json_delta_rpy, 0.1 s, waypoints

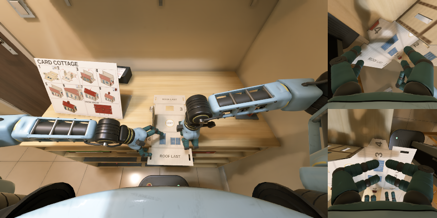R 313 -102 71, 0 -1 -100, -99 -11 0, 10, tips 19 -13 109, 19 13 109, -19 13 109, -19 -13 109. L 301 51 51, 13 -57 -81, 74 -48 46, 90, tips 19 53 131, 19 -53 131, -19 -53 131, -19 53 131. Base. Head 0 54. Camera 126 1 553, 59 0 -81, 0 -100 0

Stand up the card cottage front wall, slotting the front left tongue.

{"right": {"position": {"x": 20.0, "y": 30.0, "z": 0.0}, "rotation": {"roll": 0.4, "pitch": 0.0, "yaw": 30.8}, "thumb": {"thumb_x": 0.0, "thumb_y": 0.6, "thumb_z": 0.4}, "index": {"index_x": 0.0, "index_y": -0.4, "index_z": 0.3}, "middle": {"middle_x": 0.0, "middle_y": 0.7, "middle_z": 0.9}, "ring": {"ring_x": 0.0, "ring_y": 0.5, "ring_z": 0.9}}, "left": {"position": {"x": -20.0, "y": 60.0, "z": -16.0}, "rotation": {"roll": -13.1, "pitch": 11.2, "yaw": 10.6}, "thumb": {"thumb_x": 0.0, "thumb_y": 0.1, "thumb_z": -0.2}, "index": {"index_x": 0.0, "index_y": -0.6, "index_z": -0.4}, "middle": {"middle_x": 0.0, "middle_y": 0.3, "middle_z": 0.9}, "ring": {"ring_x": 0.0, "ring_y": 0.7, "ring_z": -0.4}}, "base": {"forward": -0.2, "left": 0.3, "turn_left": 0.0}, "head": {"pan": -0.6, "tilt": -0.6}}
